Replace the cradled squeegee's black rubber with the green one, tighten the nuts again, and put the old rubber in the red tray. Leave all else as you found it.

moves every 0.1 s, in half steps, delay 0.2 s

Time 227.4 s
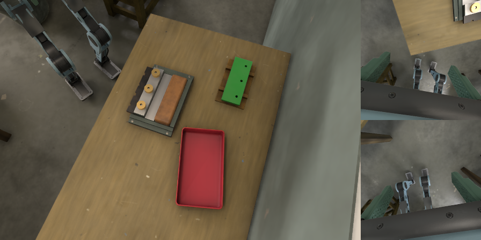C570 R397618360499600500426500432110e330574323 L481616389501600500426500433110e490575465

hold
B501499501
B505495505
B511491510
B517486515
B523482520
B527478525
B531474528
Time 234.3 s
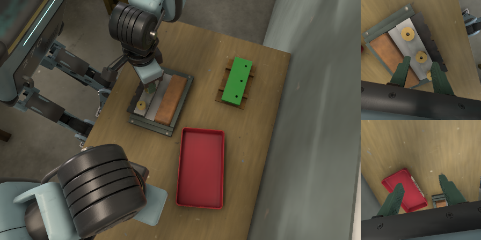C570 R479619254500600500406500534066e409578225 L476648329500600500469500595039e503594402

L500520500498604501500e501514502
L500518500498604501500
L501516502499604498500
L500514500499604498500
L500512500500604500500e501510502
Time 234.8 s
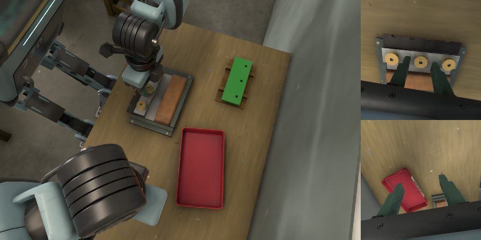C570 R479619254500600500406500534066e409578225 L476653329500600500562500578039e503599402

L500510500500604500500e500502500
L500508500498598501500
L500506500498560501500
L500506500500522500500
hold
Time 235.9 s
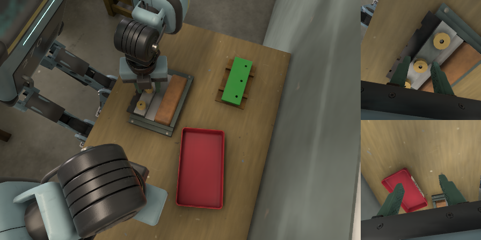C570 R479619254500600500406500534066e409578225 L476656329500600500600500504039e503601401

hold
hold
hold
hold
hold
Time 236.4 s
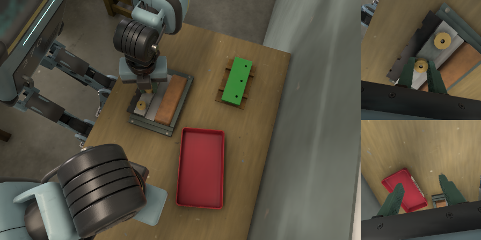C570 R479619254500600500406500534066e409578225 L476656329500600500600500504022e503601401

L500500500500494500500
L500500500500454500500
L500500500500408500500e500496500
L500500500500388500500
L501500502500386500500
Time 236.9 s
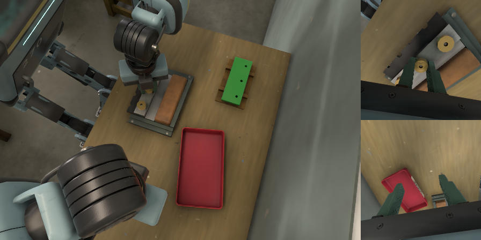C570 R479619254500600500406500534066e409578225 L476656329500600500592500538022e503601401

L501500502502386499500e500494500
L500500500503386500500
L500500500503386500500
L501500502503386500500e500494500
L500500503501384502500
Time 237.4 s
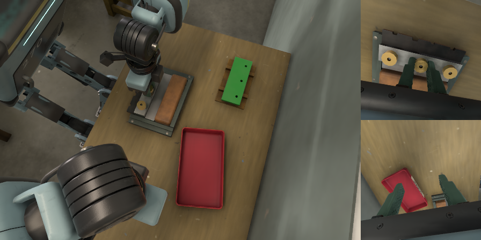C570 R479619254500600500406500534066e409578225 L476656329500600499500501600022e503601402

L498500501501384502500
L498500501502386503500e500494500
L498500501502386503500
L498500501502386503500
L498500501501386502500e500498500
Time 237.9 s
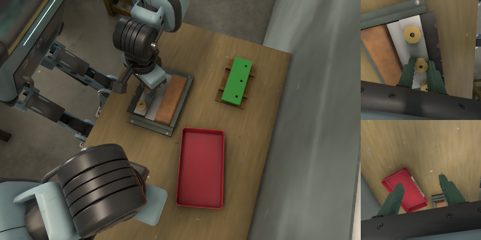C570 R479619254500600500406500534066e409578225 L476656329501600500411501546022e503599402

L498500501501386502500
L497500500500386503500e499492498
L499500498500384503500
L499500498500384503500
L500500500500386503500e501496504
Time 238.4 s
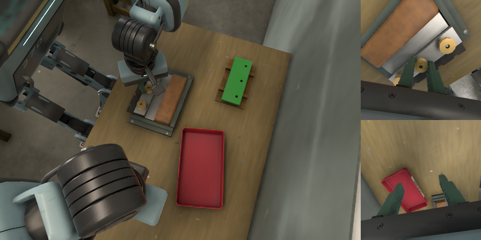C570 R479619254500600500406500534066e409578225 L476656329501600500417501444022e503597401

L500500500500386503500
L499500498500386503500
L499500498498386501500e501496504
L500500500498384501500
L500500500498386501500
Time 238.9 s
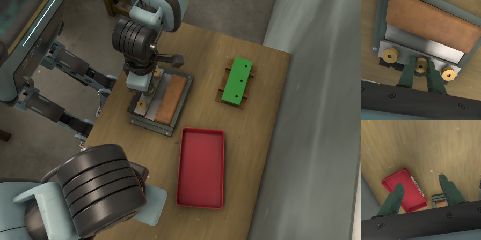C570 R479619254500600500406500534066e409578225 L476656329501600501499501400022e503596401

L500500500498386501500e500492503
L500500500498394501500
L500500500498432501500
hold
L500500500498496501500
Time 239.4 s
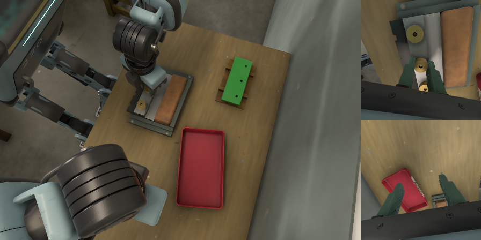C570 R479619254500600500406500534066e409578225 L476656329500600501580500439022e503595401

hold
L500500500498500501511
hold
hold
hold
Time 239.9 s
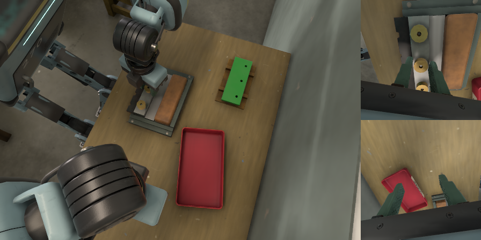C570 R479619254500600500406500534066e409578225 L476656329500600500581500441033e503595401

L500500500500508500500
L500500500500548500500
L500500500499588498500
L500500500499608498500e500502500
L498500501500612500500
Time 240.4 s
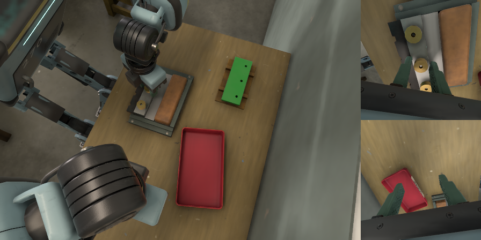C570 R479619254500600500406500534066e409578225 L476656329500600500547500412033e503596401

L500500500500612500500
L500500500498612501500e500502500
L500500500500612500500
L500500500500612500500
L500500500500614500500
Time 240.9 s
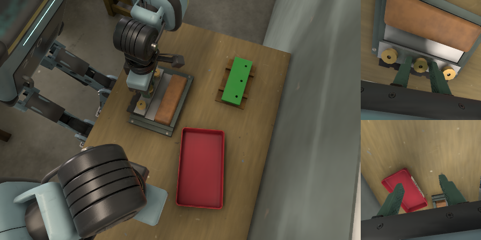C570 R479619254500600500406500534066e409578225 L476656329500600500456500410033e503597401

L501500502498612501500e501502504
L500500500498612501500
L500500500499612498500
L500500500499612498500
L502500499500614500500e501502502
